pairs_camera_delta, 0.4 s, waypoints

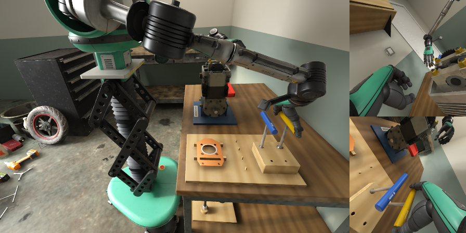R 379 22 546, 47 76 45, -1 -51 86, 96, tips 23 -10 121, 22 117 119, 3 119 125, -15 130 111, -33 115 94. L 313 -292 849, 32 95 -4, -32 15 94, 16, tips 15 -31 124, 21 -62 125, 4 -62 125, -12 -63 122, -28 -65 109. Base. Camera 1242, -6 -86 -51

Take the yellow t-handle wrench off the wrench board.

R: position x=+1 y=-4 z=+2 rotation rx=-1.3 ry=+0.5 rz=-0.1 grip=-1 thumb thumb_x=-1 thumb_y=+9 thumb_z=+2 index index_x=+0 index_y=+1 index_z=-1 middle middle_x=+2 middle_y=-13 middle_z=+4 ring ring_x=+0 ring_y=+0 ring_z=+1 little little_x=-1 little_y=+0 little_z=+0 | L: position x=+0 y=+0 z=+0 grip=+1 thumb thumb_x=+0 thumb_y=+0 thumb_z=+0 index index_x=+0 index_y=+0 index_z=+0 middle middle_x=+0 middle_y=+0 middle_z=+0 ring ring_x=+0 ring_y=+0 ring_z=+0 little little_x=+0 little_y=+0 little_z=+0 | base forward=+0 left=+0 turn_left=+0.0
